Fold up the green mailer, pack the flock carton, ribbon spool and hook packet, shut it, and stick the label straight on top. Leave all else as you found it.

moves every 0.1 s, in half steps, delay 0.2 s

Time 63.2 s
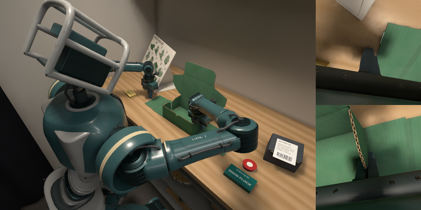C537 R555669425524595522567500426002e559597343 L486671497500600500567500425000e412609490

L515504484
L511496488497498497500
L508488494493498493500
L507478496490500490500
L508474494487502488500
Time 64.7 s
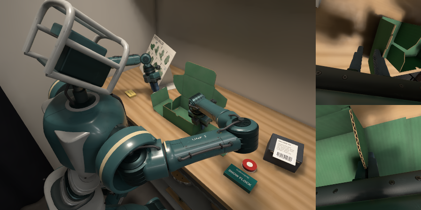C537 R555669425524595522567500426002e559597343 L499653483527591470561460432028e409609490

L563474436513500512500
L555494444515498514520
L540508460515498514500e567480484
L527520474513500512515e549484486
L521534484512500511500
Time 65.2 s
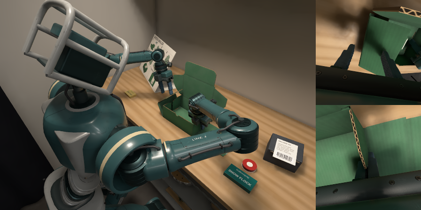C537 R555669425524595522567500426002e559597343 L513644467520596479564471429065e427603489

L518542484510500510500
L526532475510500510500
L537516463509500508500
L538510462509500508500
L529512472510500510497
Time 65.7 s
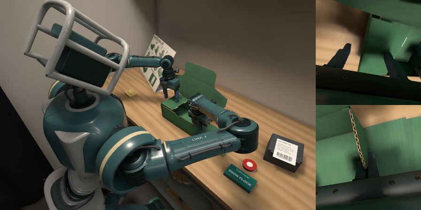C537 R555669425524595522567500426002e559597343 L519651461511599489566484427076e439601485

L519516488519500506500
L513522504526498502491
L508530515524498495500
L509536517518500487487
L506540522516500482500
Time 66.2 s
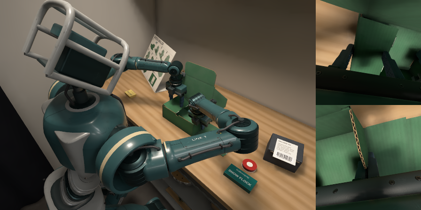C537 R555669425524595522567500426002e559597343 L525654457506600505567500426064e450600479

L508540521515502481481e481506512
L508534524515500481500e476508514
L505528521514500483490e478506512
L501520520511500488490e483508509
L498512520505500494480
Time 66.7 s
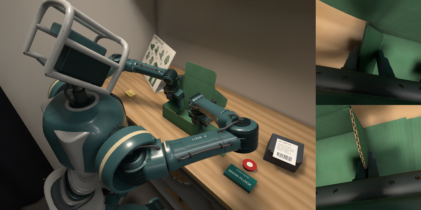C537 R555669425524595522567500426002e559597343 L526662462521596519567500426035e446601481

L495506520503500497500
L494506519503500500490
L495504514501498501492
L496500513501498501493
L499496510500498500494
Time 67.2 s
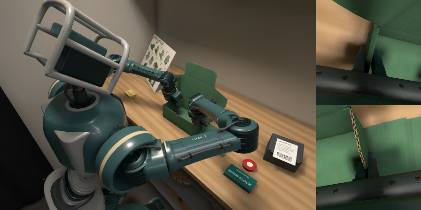C537 R555669425524595522566500425002e559597343 L525664465526594522566500425012e442602483

L499494510503498500495
L500494508503498500495
hold
hold
hold
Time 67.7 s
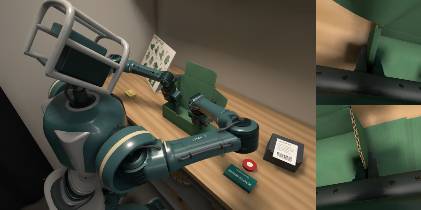C537 R555669425524595522567501426002e559597343 L524663466525594523566500425008e442602483

hold
hold
L502510507500496497508
L502522507
L502530507
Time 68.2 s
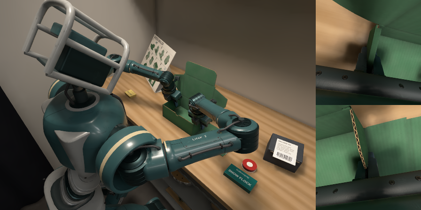C537 R555669425524594522567501426002e559597343 L524663466525594523566501425008e442602483

L500540506500498503508
L500548506
L499544504
L497542503
L497548503
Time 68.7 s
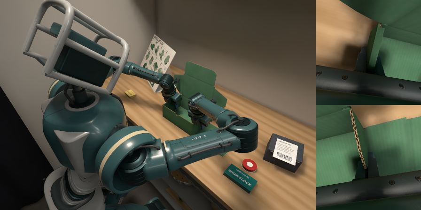C537 R555669425524595522566500425002e559597343 L525667466527594523567499425010e442604483

L499550504
L499548504501500501508
hold
hold
hold
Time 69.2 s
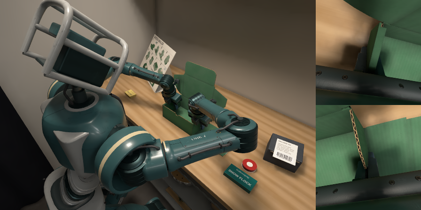C537 R555669425524595522566500425002e559597343 L525669466525594522567499426010e443605483

L500546506
hold
hold
R500512500501500499522 L500530506503500500506e500504500
R500502500500500500500 L500514506e499496501
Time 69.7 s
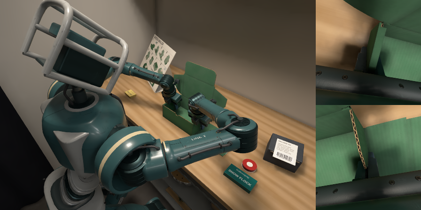C537 R555669425524595522566500425002e559597343 L525669466525594522567499426010e443606483

R500496500 L500512506
R499490499
R493466496
R485440489 L500512506503498497506
R480412481
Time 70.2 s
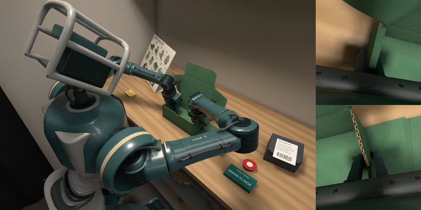C537 R554667424524595521566500425024e559597343 L524669466525594522567500425009e443604483

R482400475497500503496
R520422461484500518500
R560460447470500532496
R586494435469500536496
R591516426476498529496e506512470
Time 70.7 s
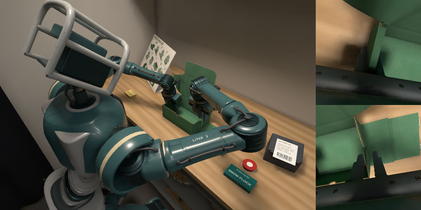C537 R554646417517597515567500425018e559588336 L524669466525594522567500426009e442604483

R588530418485498516496e507516454
R583538414493500504496
R578548414
R571556421499500499497
R548574446
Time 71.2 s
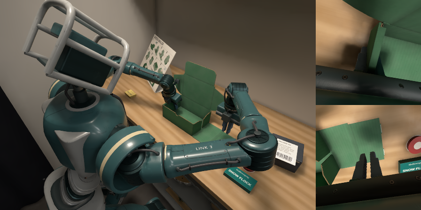C537 R577651397500600500567500426010e560592326 L524669466525594522567500426009e442604483

R523586475500500500497
R505574494
R501550499
R499526501
hold
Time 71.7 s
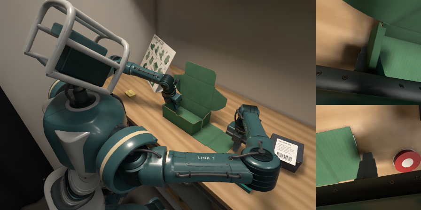C537 R585669387499600500567501426000e561600318 L524669466525594522567500426009e442604483

hold
R493506507499502499500
R486504515
R482504519
R485502516500500503500
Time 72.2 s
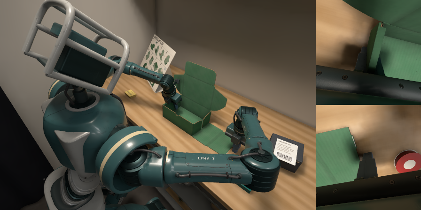C537 R585670388501600500566499425000e561601318 L524669466524594522567500426009e442604483

R490496510504500504500
R495486509507500507500
R495478509510500510500e498490490
R495472509513500512500
R495468509515500514500
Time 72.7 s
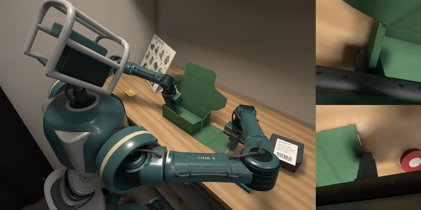C537 R583668389498600502566503425000e561601318 L524669466524594522567500426009e442604483

R492466512519500515500
R484466520522500518500
R474468531523500522510
R465470544525500523500
R455470554523500522524
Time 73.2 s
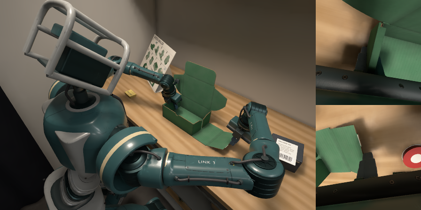C537 R581659392484597519564525427000e560600313 L524669466524594522567500426009e442604483

R450460560518500516500
R451436558510500510520
R447434565501500499500e503468541
R440450573491500492519e502458565
R443474570487500488500
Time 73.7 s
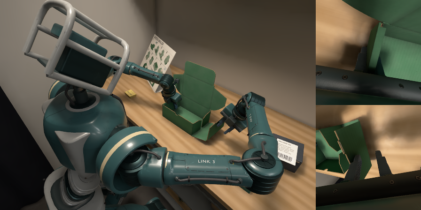C537 R568646406473592530561540431038e561598318 L524669467524595522567500426009e442604483

R450494560485500486519 L504512498503500497500
R465508544485500489500
R475518529485500489514
R485532519488500489500
R486542517488500489500
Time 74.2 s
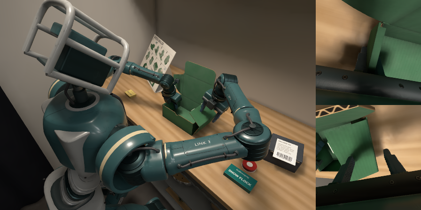C537 R557643419483597519564526428070e560592333 L524669467524595522567500426009e442604483

R477534528491500492500
R466516542493500493500
R466508542490500493500
R476510532490500490500e481484556
R491516519491500483500e484486537
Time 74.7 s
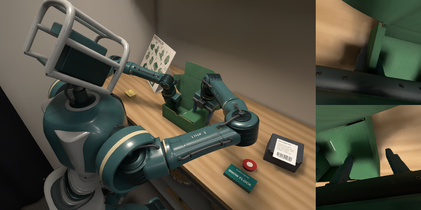C537 R549650428492599509566512425074e557591348 L524669467524595522567500426009e442604483

R505520510495500476489e488488524
R514528505503500476500
R519536506512500478482
R521540506516500482500
R520540508518498484481
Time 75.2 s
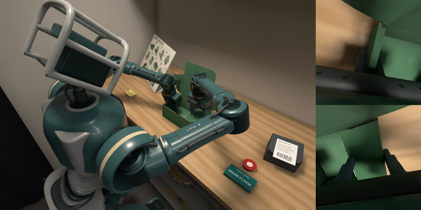C537 R550654430509599507566499425060e555588353 L524669467524595522567500426009e442604483

R521536504516498482500
R519528504516500485490
R517522502512500490485
R517512497507500493479
R514508494
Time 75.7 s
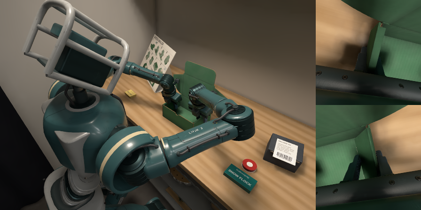C537 R556661430524595521566500425031e557590348 L524669467524595522567500426009e442604483

R513508495501500499490
R510506495500502500491
R507502498500502500493
R506498500500502500494 L501512499
R506496500499502499495
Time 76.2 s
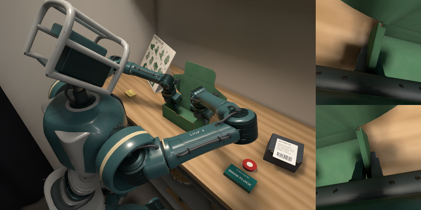C537 R558662428525594523567500425010e558591345 L524669467524595522567500426009e442604483

R506496500499502499495
hold
hold
hold
hold
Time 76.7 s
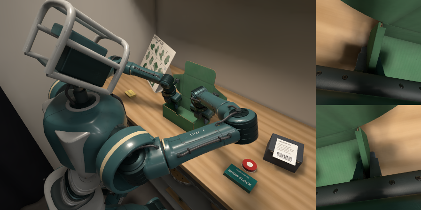C537 R558662428525594522567500426008e558590345 L524669467524595522567500426009e442604483

hold
hold
R504510501503502500508
R504522501
R504532501500502500508
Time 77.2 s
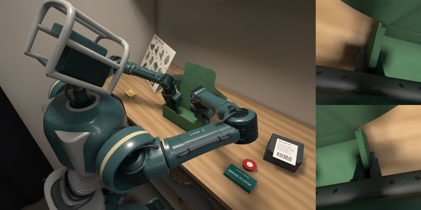C537 R558662428525594522567499426008e558590345 L524669467524595522567500426009e442604483

R503542500
R501544499
R500542500
R500540500
R500544500
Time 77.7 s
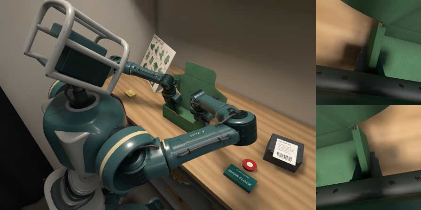C537 R559666428526594523567500425009e558593346 L524669467524595522567500426009e443604483

R500548500
R500546500
R500544500501500499508
hold
hold
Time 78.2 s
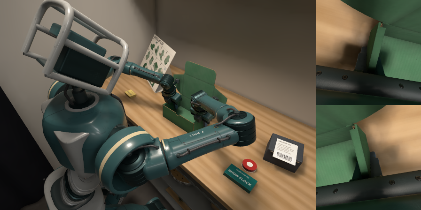C537 R558667428525594522566500425010e558594346 L524669467524595522567500426009e443604483

hold
hold
R501522501501500499516
R501504501500500500500
R501496501
R500488503503500497506e499486499
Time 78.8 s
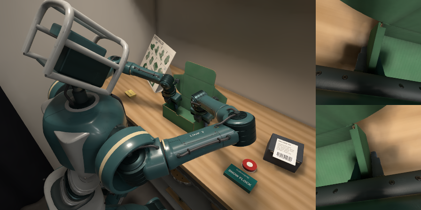C537 R558667428524595522567500425018e558594346 L524669467524595522567500426009e443604483

R493464496503500497500
R485434486501502499509
R479406472501506499500
R480398460501512501507
R499426431500536506500
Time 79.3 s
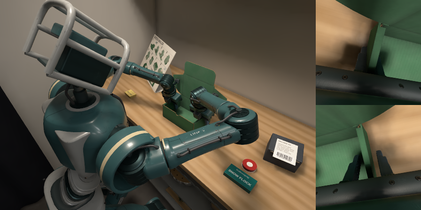C537 R556660427525594522566500425040e558589344 L524669466524595522567500426009e442604483

R522466403498562511507e502478428
R534494387500574514500e503494418
R539504383500576514507e501504411
R543514378499576513500e498514408
R547522377499574513506e493522405
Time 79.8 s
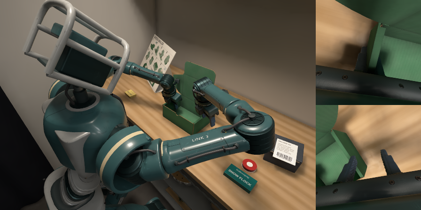C537 R558644407526596513533504406054e558581327 L524669466524595522567500426009e442604483

R548528375499574513500
R548530375499574513507
R545530375499572513500
R543528381499570513503
R536524400499560510500
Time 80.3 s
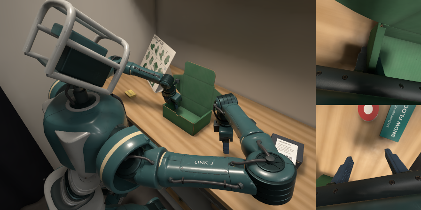C537 R570649375518598498466505406074e555588301 L524669466524595522567500426009e442604483

R529520423499546507500
R517512458499526504500
R507504487
hold
hold
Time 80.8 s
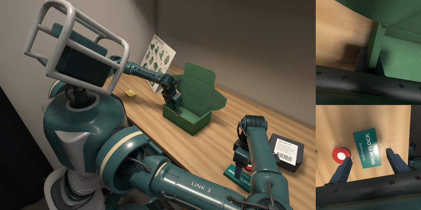C537 R578655352507600493426500432077e549596285 L524668466524595522567500426009e442604483

R493526510499486499494e504498507
R486552517500474500500e507500512
R488564513500478500500e507504512
R495560506
R499538501
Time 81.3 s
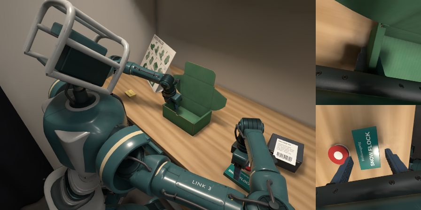C537 R577660354508599493432500426071e550595287 L524669466524595521567500426009e443604483

hold
hold
hold
R501500501500500500497
R501500501500500500496
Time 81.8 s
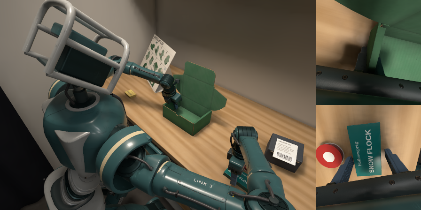C537 R576668354508599493435500424071e551597288 L524669466524595521567500426009e443604483

hold
R500502500500500500497
hold
R500502500500500500497
hold
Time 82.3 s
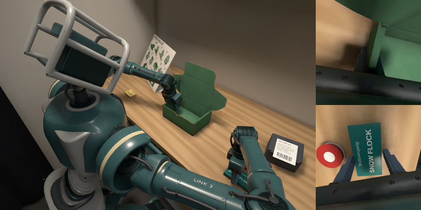C537 R576668354508599493435500424064e551597288 L524668466524595521567500426009e443604483

R500500500499500501497
hold
R501500501500500500500
hold
hold
R500470500
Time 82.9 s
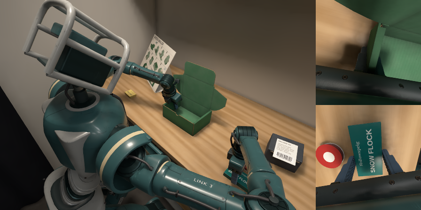C537 R576668354508599493435500424059e551597288 L524669466524595521567500426009e443604483

R499438504500498500500
R494418527500486500500
R486418553500468500500
R480436583500448500500
R474460604499434501500e528460581
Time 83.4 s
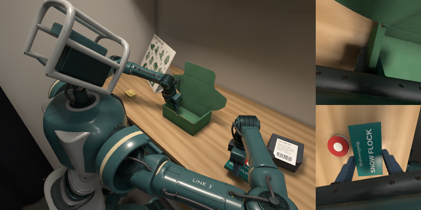C537 R575655358509599494441500419059e551595288 L524669466524595521567500426009e443604483

R468476616499428501500e527462594
R466478616501426501500e520466593
R466480613501428501500
R464480614501432501500
R460486613500438500500
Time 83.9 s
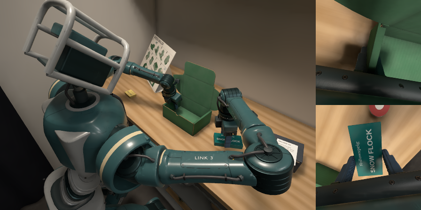C537 R566645388510599500505500400059e558584313 L524669466524595521567500426009e443604483

R453490612501444499500
R446496608503452500500e492490596
R443500605501460501500e485492598
R440504602500466500500
R440506600500470500500
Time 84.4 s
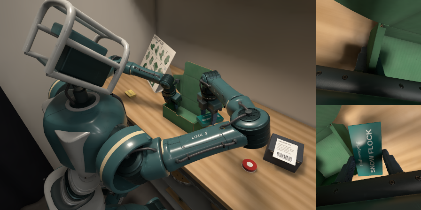C537 R554642414509599505548500412059e558581334 L524669466524595521567500426009e443604483

R449506584501474501500
R461504565501480501500
R480502536501488499500
hold
hold
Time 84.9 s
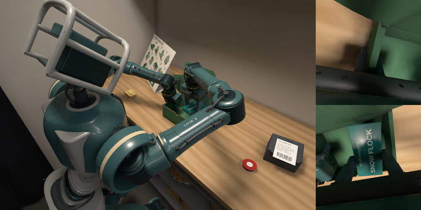C537 R541643435508600507567500426059e552583357 L524669466524595521567500426009e443604483

hold
hold
hold
R500532500
R499566499
R500592497
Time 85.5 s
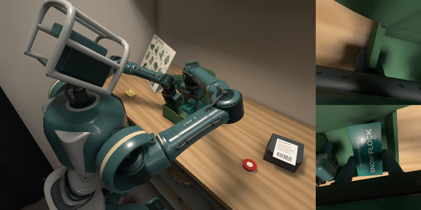C537 R541643436508599507568500426059e551583358 L524668466524595521567500426009e443604483

R500598497500502500500e506542508
R500582497e503534508
R499558499500500500511e502522504
R500530500
hold
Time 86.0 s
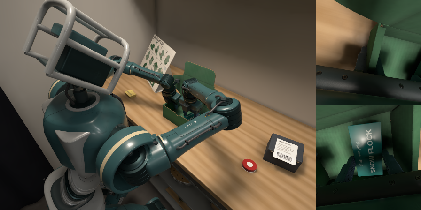C537 R541664435508599507567500426059e552592360 L524668466524595521567500426009e443604483

hold
hold
hold
R501470501 L500506500501500499517
R503436500500500500503 L500500500500500500500
R503404500 L500498500
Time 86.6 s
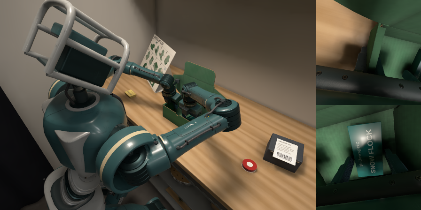C537 R541667435508599507567500426070e552594361 L524669466524595521567500426009e443604483

R508396491499502501500 L499492499501500499510
R531420461499506501500 L493468493
R558456426500510500504 L484440488501500499508
R573484404500510500500e528488400 L478412482500498500500
R576494401500512500500 L467400483497492500509
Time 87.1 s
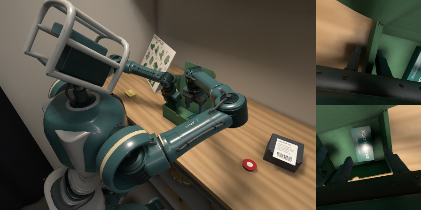C537 R545645430508599506565500424077e553584355 L523664465524595521567500426035e442603483

R576498401500512500500 L442424509494470500500
R576500401500514500505 L419460537492448500508e440476518
R576504401497516500500 L406486557489434503500
R574506400497516500503 L400498566489432503507
R573510399499516499500e494514415 L400508571489434503500
